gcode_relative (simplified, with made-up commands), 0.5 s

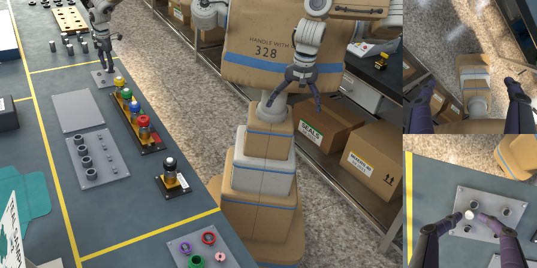R -112 -718 22, 0 0 -100, 69 72 0, 28, tips 0 -22 146, 0 22 147. L 282 31 193, 0 0 -100, 0 -100 0, 126, tips 0 75 146, 0 -74 147. Base. Camera 1257 -131 828, -77 -9 -63, -15 99 4

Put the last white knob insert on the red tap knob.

T1 G91 G1 X0.5 Y0.2 Z-2.8 A0.0 B0.0 C0.0 S18.1
T1 M100 (thumb) 0.0 4.8 0.0
T1 M100 (index) 0.0 -4.6 0.1
